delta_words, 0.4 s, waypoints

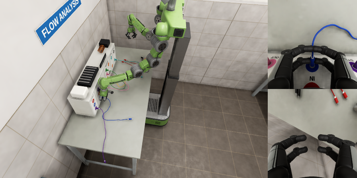R -29 1082 1695, -1 100 0, -92 -1 -38, 27, tips 18 -22 130, 18 22 130, -18 21 130, -18 -21 130. L -290 1232 878, -13 99 3, -16 1 -99, 0, tips 18 5 130, 18 -4 131, -18 -10 129, -18 11 129. Base. Camera 1284, 0 78 63, 100 0 0

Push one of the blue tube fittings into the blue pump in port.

R left 3 down 1 away 1 tipaway 0 close 1t500500500i500500500m500500500r500500500 L left 17 up 7 away 2 tipaway 0t500474475i500537458m500536465r500463465 B500500500
